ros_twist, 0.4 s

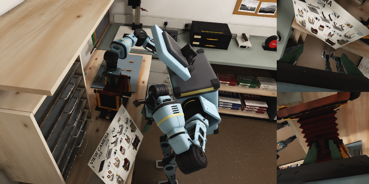R 500 -130 254, 0 0 -100, 96 -28 0, 34. L 317 289 353, 26 0 -97, 0 -100 0, 110. Base. Camera 402 960 1175, -5 -73 -68, -100 4 3

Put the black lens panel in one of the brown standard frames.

right_twist: {linear: {x: 0.002, y: -0.007, z: 0.062}, angular: {x: 0.00, y: 0.00, z: 0.01}}
right_gripper: {position: 0.034}
left_twist: {linear: {x: 0.000, y: 0.000, z: 0.000}, angular: {x: 0.00, y: 0.00, z: 0.00}}
left_gripper: {position: 0.110}
cmd_vel: {linear: {x: 0.000, y: 0.000}, angular: {z: 0.000}}
